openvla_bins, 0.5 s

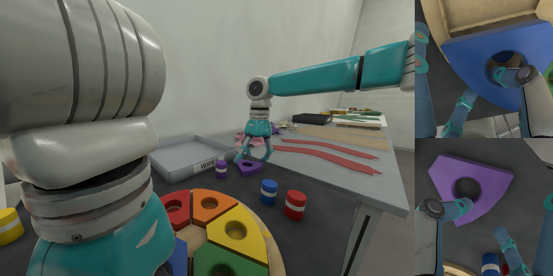R 160 62 463, 1 96 27, 57 21 -80, 37, tips 0 -25 123, 92 0 112, 0 25 123, -92 0 112. L -69 166 127, -1 96 26, 37 -24 90, 18, tips 0 15 122, 75 0 122, 0 -16 123, -75 0 122. Base. Camera 242, 0 -96 -27

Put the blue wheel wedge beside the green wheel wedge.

128 128 128 128 128 128 75 128 128 128 128 128 128 128 128 128 128 128 128 129 134 131 131 128 126 6 128 128 128 128 128 128 128 128 128 128 128 128 128 128 128
